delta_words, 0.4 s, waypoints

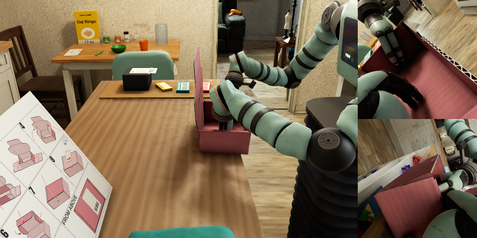R 151 477 1040, -39 91 -13, -5 -16 -99, 16, tips 14 28 103, 18 57 105, 3 56 105. L 131 488 890, 0 100 1, -5 1 -100, 37, tips 13 -17 104, 18 -67 105, 3 -67 105. Base. Camera 1363, -1 42 91, 100 2 0

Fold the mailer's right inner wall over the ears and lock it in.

R left 1 up 6 away 1 tipaway 0 close 16t501519493i499484495m501490497 L down 7 near 2 tipnear 1 open 5t500505501i500500500m500500500 B500500500
